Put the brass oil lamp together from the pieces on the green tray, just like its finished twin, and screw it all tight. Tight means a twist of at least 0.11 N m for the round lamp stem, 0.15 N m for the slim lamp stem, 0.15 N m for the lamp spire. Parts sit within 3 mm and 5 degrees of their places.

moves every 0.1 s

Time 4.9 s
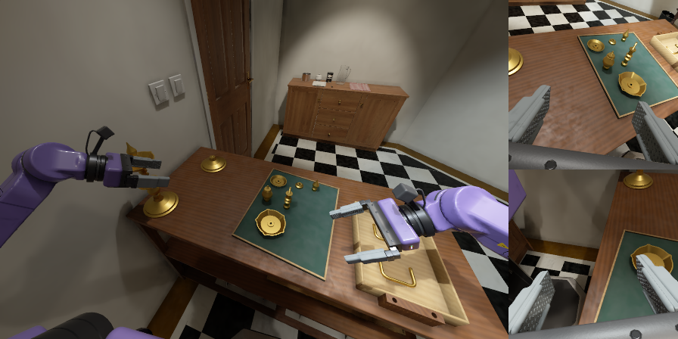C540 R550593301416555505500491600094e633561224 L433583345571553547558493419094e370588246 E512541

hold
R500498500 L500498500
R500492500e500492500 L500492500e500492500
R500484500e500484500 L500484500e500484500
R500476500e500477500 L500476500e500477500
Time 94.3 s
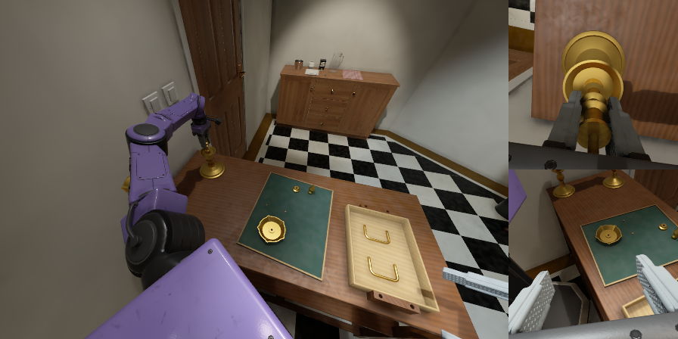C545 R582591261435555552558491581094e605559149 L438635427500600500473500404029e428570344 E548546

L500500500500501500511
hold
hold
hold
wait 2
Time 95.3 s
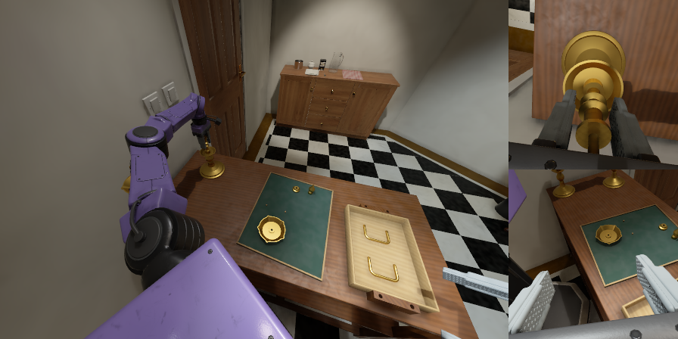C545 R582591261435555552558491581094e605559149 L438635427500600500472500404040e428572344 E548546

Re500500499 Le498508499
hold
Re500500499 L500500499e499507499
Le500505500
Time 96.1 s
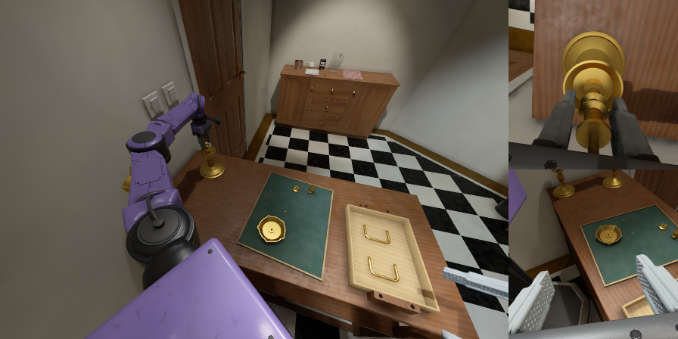C545 R582590261435555552558491581094e605559149 L438635426500600500472500404040e427575343 E548546

hold
Le501509499
hold
Le501509499
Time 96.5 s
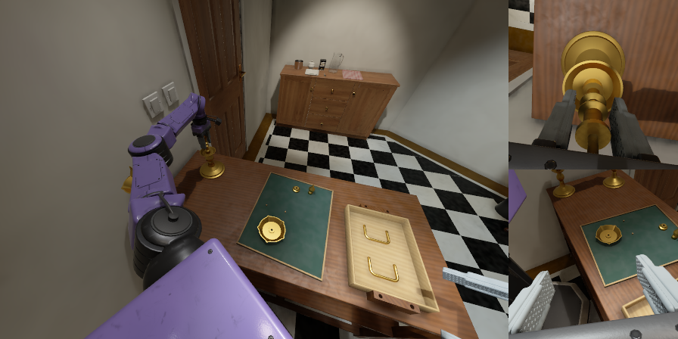C545 R582591261435555552558491581094e605559149 L438636426500600500472500404040e427578343 E548546

hold
hold
hold
hold
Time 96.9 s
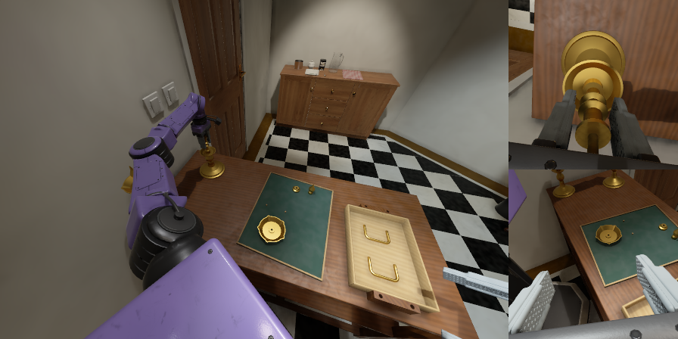C545 R582591261435555552558491581094e605559149 L438635427500600500472500404040e427580343 E548546

L500495500500500500504
L500489500
L500478500
L500468500
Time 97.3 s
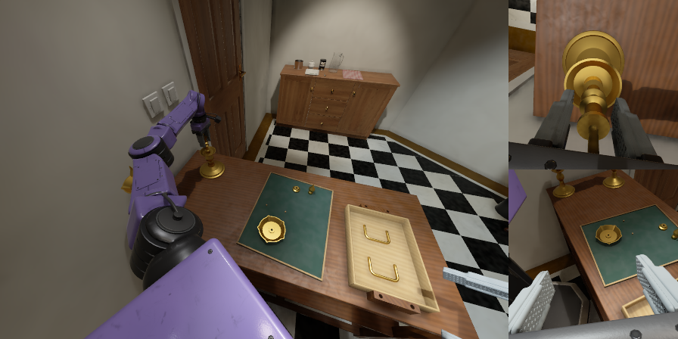C546 R582591261435555552558491581094e605559149 L438632426500600500472500404044e427579343 E548546

L500459500
L501454499e502486503
L504455494500499499500
L509459488500499497500
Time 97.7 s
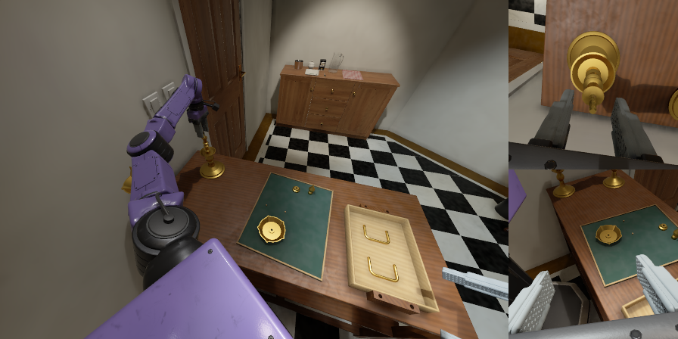C545 R582591261435555552558491581094e605559149 L438616426501600500472501404044e428575344 E548546

L518471477499498495500
L528482467499498493500
L537497455499497491500e461490472
L542508447499497489500e460490467
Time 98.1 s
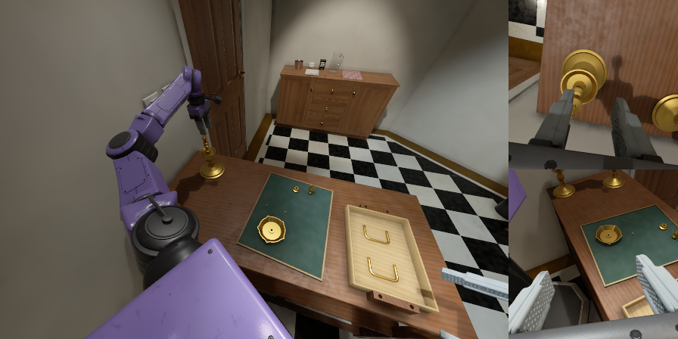C546 R582591261435555552558491581094e605559149 L447608416508600501475503403044e418571337 E548546

L545520442498496488500e463494465
L546526441497496487500e469497467
L546533441497496487500e475500471
L545536443497497487500e479502473
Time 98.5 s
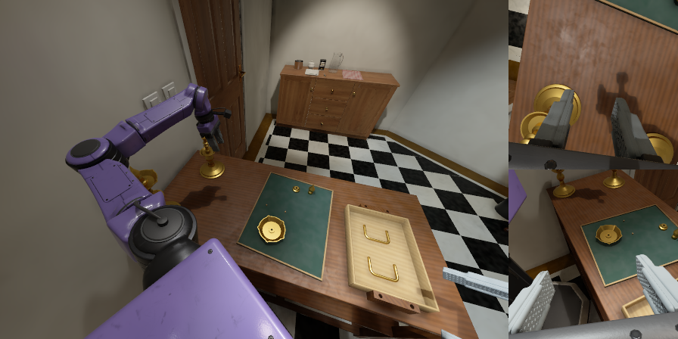C545 R582591261435555552558491581094e605559150 L464616395522598500480505402044e406569325 E548546

L545539444497497487500e482504475
L544539445497496487500e486504479
L543540445497496488500
L543541446498496488500
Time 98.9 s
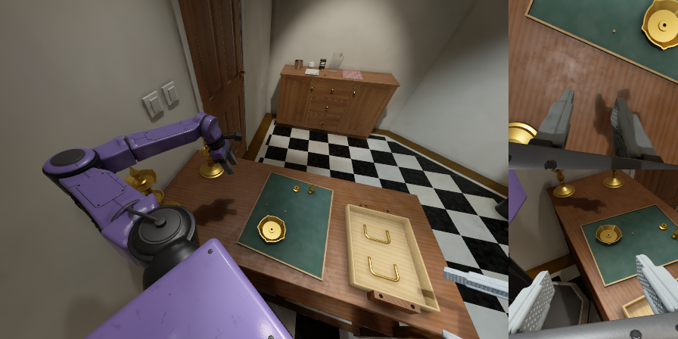C545 R582590261435555552558491581094e605559149 L480630375536593499485504401044e400570317 E548546

L543542447498497488500
L543542448497497487500
L543542448497497487500
L543542449497496488500
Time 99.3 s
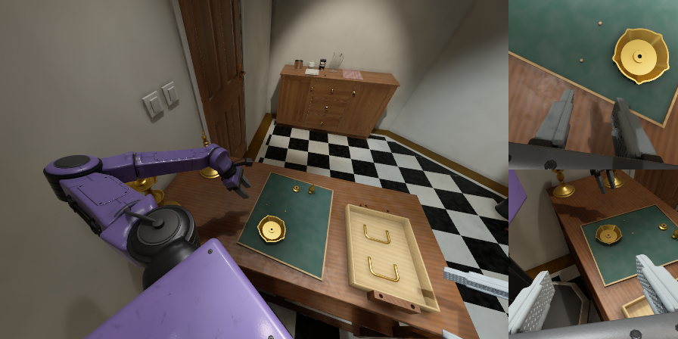C545 R582590261435555552558491581094e605559149 L495646356549587498489504401044e400573316 E548546

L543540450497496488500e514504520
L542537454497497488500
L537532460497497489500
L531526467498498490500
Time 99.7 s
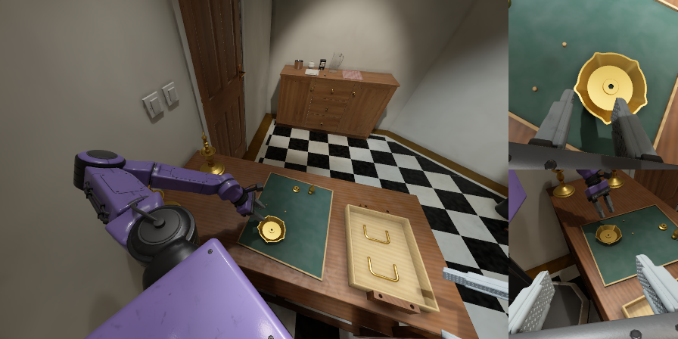C545 R582591261435555552558491581094e605559149 L511661339561579497494501400044e406576325 E548546

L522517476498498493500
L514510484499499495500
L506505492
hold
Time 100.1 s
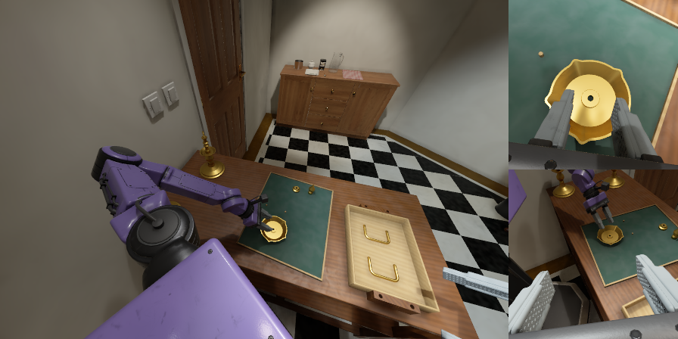C545 R582591261435555552558491581094e605559149 L517665333566575497496500400044e411578330 E548546

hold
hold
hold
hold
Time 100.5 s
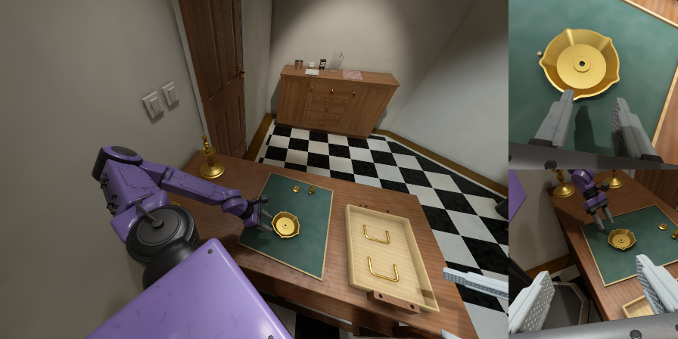C545 R582591261435555552558491581094e605559149 L517665332566575497496500400044e411578330 E548546

hold
hold
L507498502500500499540
L515495505500499497540
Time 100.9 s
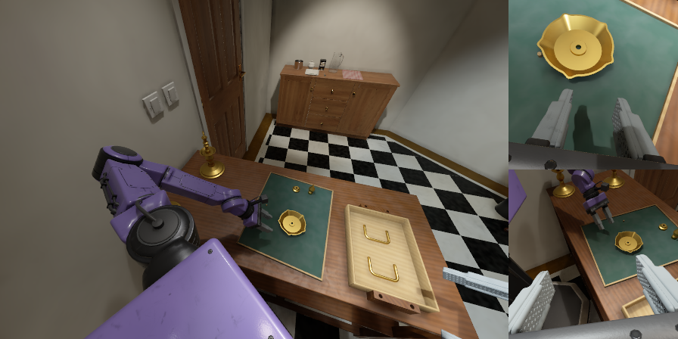C545 R582591261435555552558491581094e605559149 L518665332567575497496500400062e411578331 E548546

L528493510500498495532
L538494514500497494500
L545497515500497493500
L544501514500497493500
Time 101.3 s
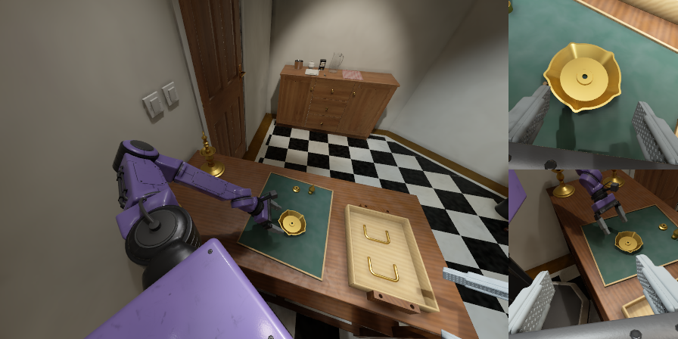C545 R582591261435555552558491581094e605559149 L530663337572570499499501400094e421578339 E548546

L533505509499497494500
L520506504499498495500
L508504501
hold
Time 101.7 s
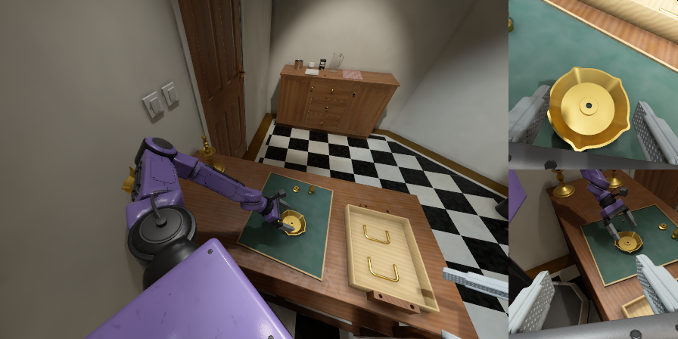C546 R582591261435555552558491581094e605559149 L539665339576565501501500400094e429581344 E548546

hold
hold
hold
L504503501500500500460
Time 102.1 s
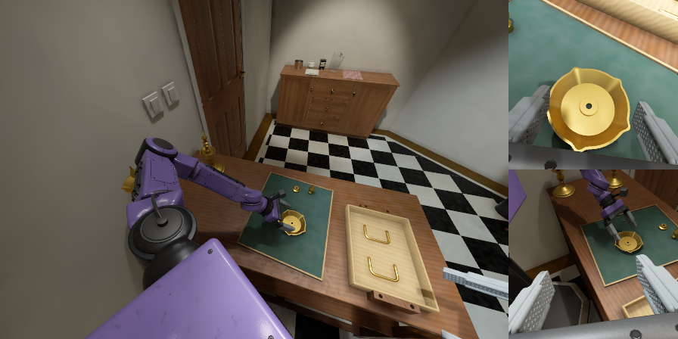C545 R582591261435555552558491581094e605559149 L539665339576565501501500400094e429581344 E548546

L507507501500500500460
L512515501500500500471
L515521501
L513523501
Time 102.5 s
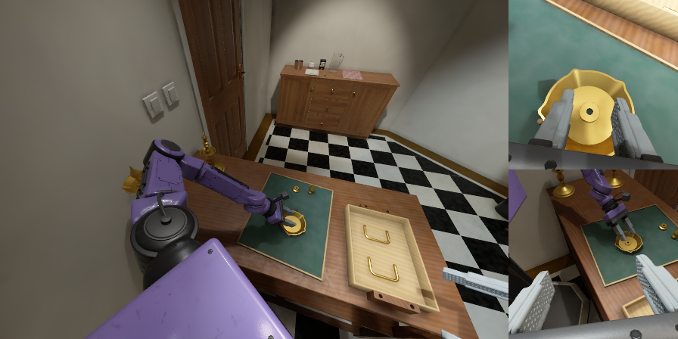C545 R582591261435555552558491581094e605559149 L543670340576565501501500400044e434585346 E548546

L509521500
L503515500
L501508500
hold
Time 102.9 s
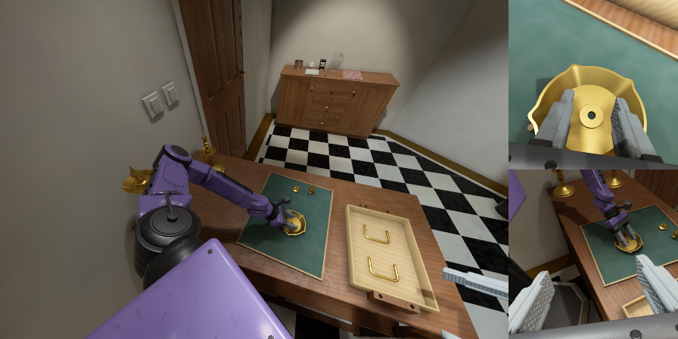C545 R582591261435555552558491581094e605559149 L546676340576565501501500400044e437589346 E548546

L500501500
hold
hold
hold
L499501500500500501460
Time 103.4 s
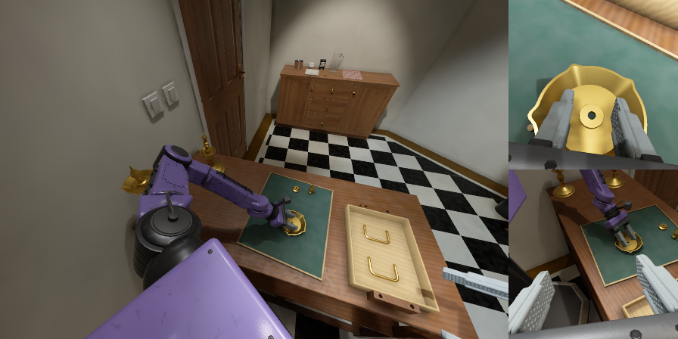C545 R582591261435555552558491581094e605559149 L546676340576565501501500400043e437590346 E548546

L500501500500500501460
L500501500500500500470
hold
hold
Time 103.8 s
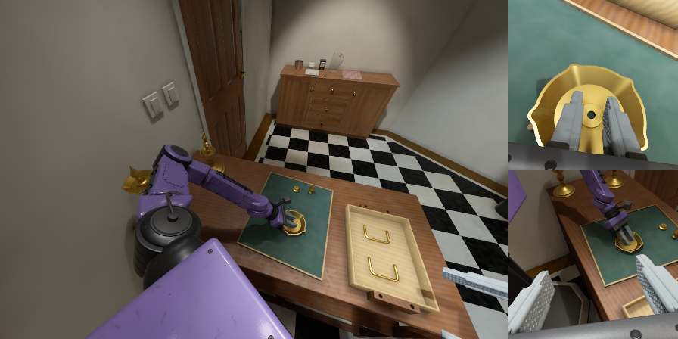C545 R582591261435555552558491581094e605559150 L546676340576565501501500400025e437590346 E548546

hold
L500499500
L500495500
L499488501499498501500
L498479503498496503500
L495471508496492505500
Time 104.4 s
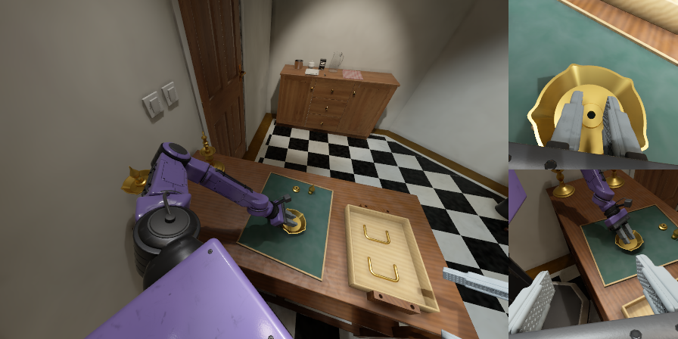C546 R582591261435555552558491581094e605559149 L545673340575566502504499400025e437586346 E548546

L491463512494487508500
L485458519492480511500
L480454525491475513500
L474453532491472514500
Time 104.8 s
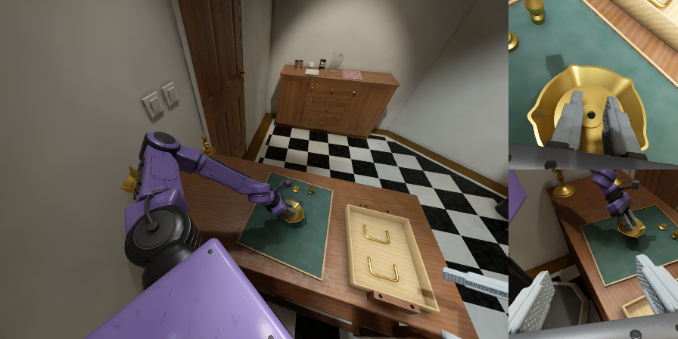C546 R582591261435555552558491581094e605559149 L540659347564576512527492404025e431576345 E548546

L469452538491471513500
L465453543492470512500
L462455547494469511500
L460458550496468511500
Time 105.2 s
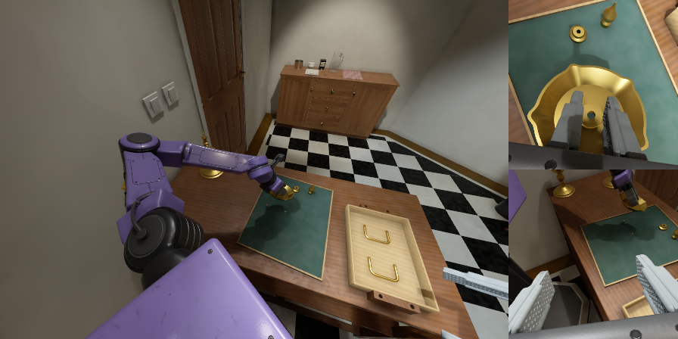C545 R582591261435555552558491581094e605559149 L528642362545586524562490422025e422574340 E548546

L459461553497468511500
L457463555499467510500
L456465556501467509500
L455468556502467508500
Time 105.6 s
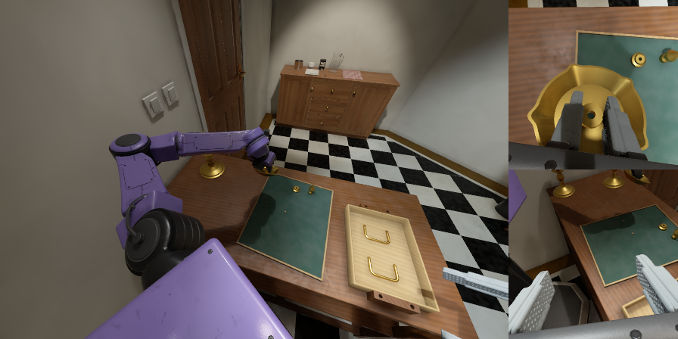C546 R582591261435555552558491581094e605559149 L512628381521591535588497453025e420574339 E548546

L454469557504467507500
L454471558506466507500
L453472558508466506500
L453475559509467506500
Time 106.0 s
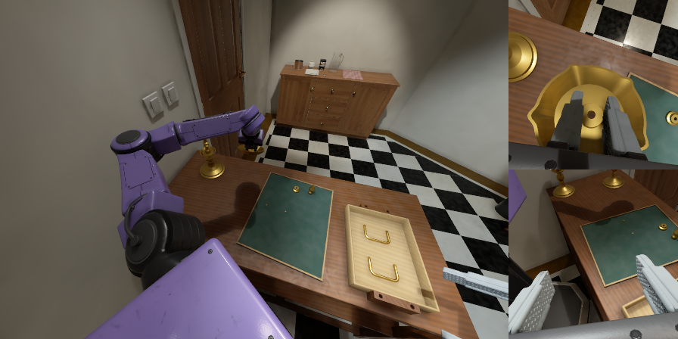C546 R582591261435555552558491581094e605559149 L495618402497590544600507493025e422571340 E548546

L452477559511468505500
L453480558513469505500e516494510
L453482557515469505500e517497510
L455486554516469504500e521497511
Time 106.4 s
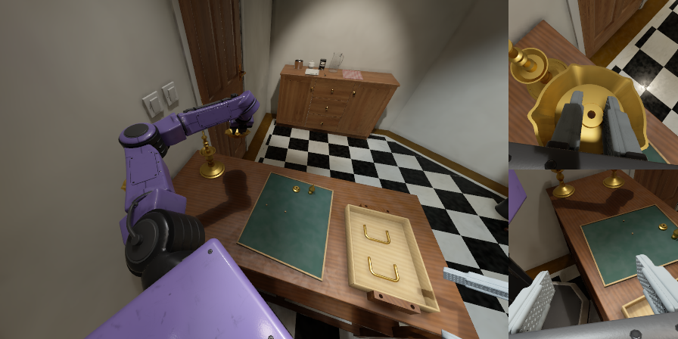C546 R582591261435555552558491581094e605559149 L478611424472582550593511534025e428569343 E548546

L459488549517471504500e523495511
L465491542517474504500e524494510
L472493534516478503500
L480495524513484502500
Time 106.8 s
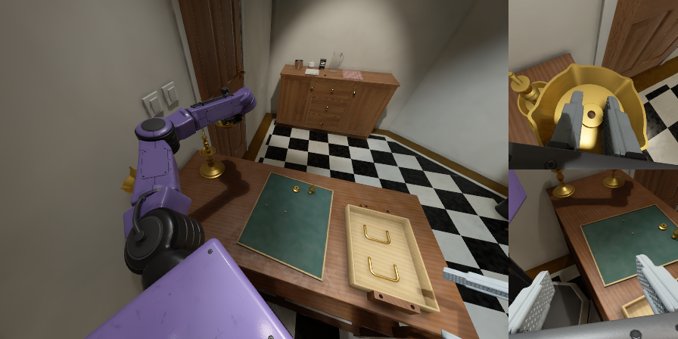C546 R582591261435555552558491581094e605559149 L464608440451570552576504565025e436567347 E548546

L487496515509490502500
L493497507
hold
hold
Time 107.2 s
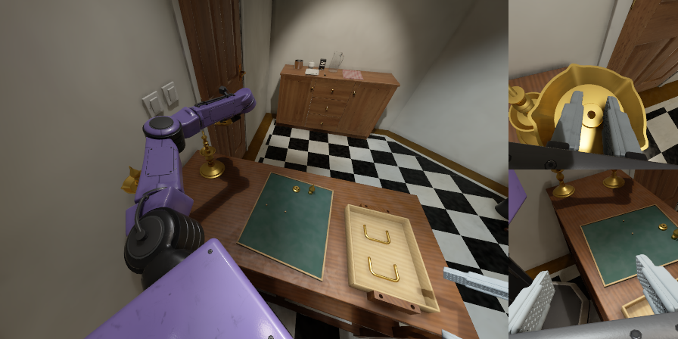C546 R582591261435555552558491581094e605559149 L461608444446565553570500571025e439567348 E548546

L500498499501500500500
hold
hold
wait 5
L494499495
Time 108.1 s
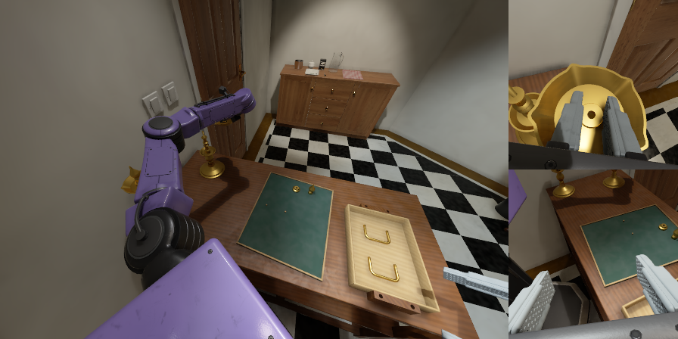C546 R582591261435555552558491581094e605559149 L461607444446565553570500571025e439567348 E548546

L486499490
L474499483
L466500478
L461500475
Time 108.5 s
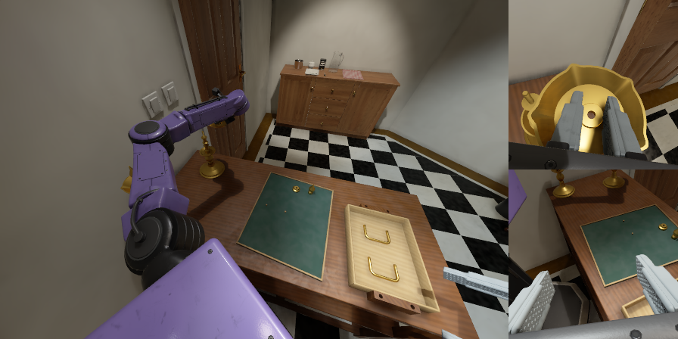C546 R582591261435555552558492581094e605559149 L455607440446565554570500571025e429569344 E548546

L461500475
L464500477
L469501480
L477501486
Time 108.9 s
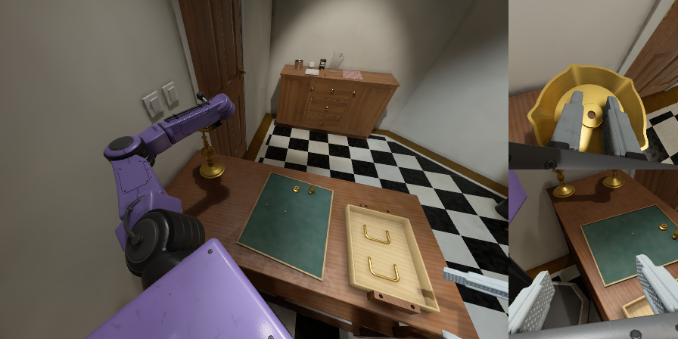C546 R582591261435555552558491581094e605559149 L440608430446565554570499571025e416575336 E548546

L486503491
L494504496
L498506498
L500507499
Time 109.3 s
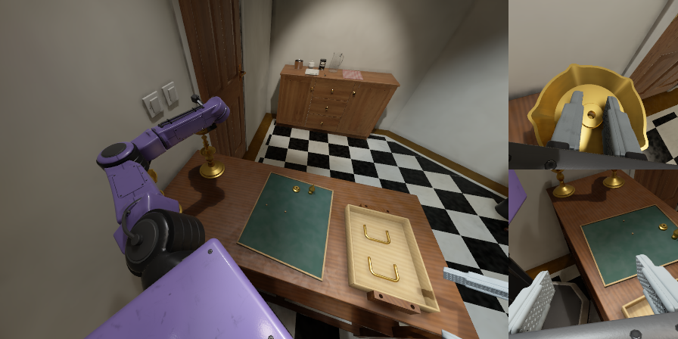C546 R582590261435555552558491581094e605559149 L436609428446565553570500571025e414577333 E548546

L500507499
L500505499
L500504499
hold
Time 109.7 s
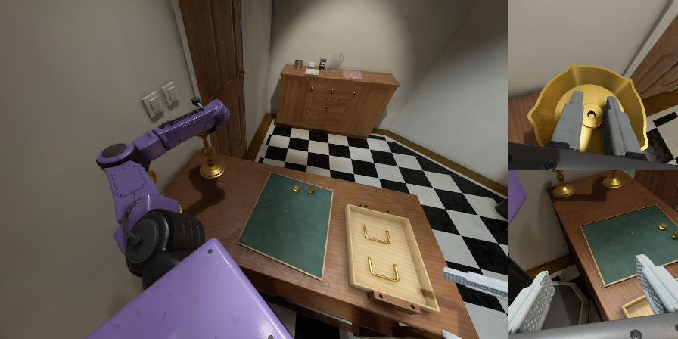C546 R582591261435555552558491581094e605559149 L436612428446565553570500571025e413578333 E548546

hold
hold
L501501500
L501504500
L500509500
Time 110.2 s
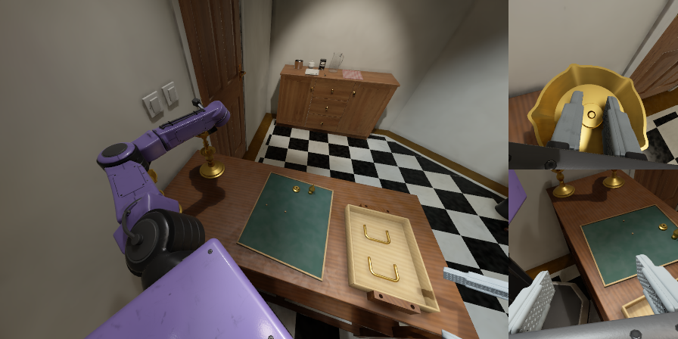C546 R582591261435555552558491581094e605559149 L436613428446565553570500572025e414578333 E548546

L500513499
L500514499
L500511499
L501507499
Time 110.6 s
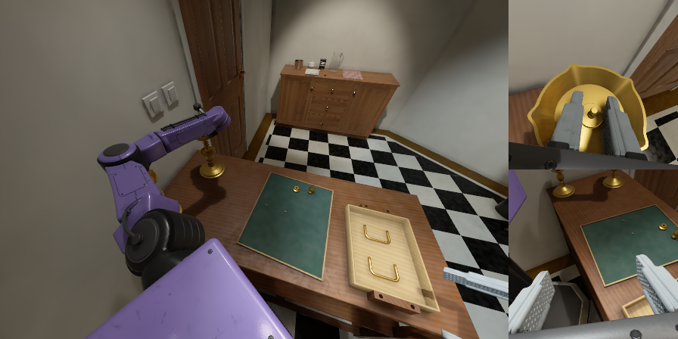C546 R582591261435555552558491581094e605559149 L436618428446565553570500571025e414578333 E548546

L501504499
hold
hold
hold
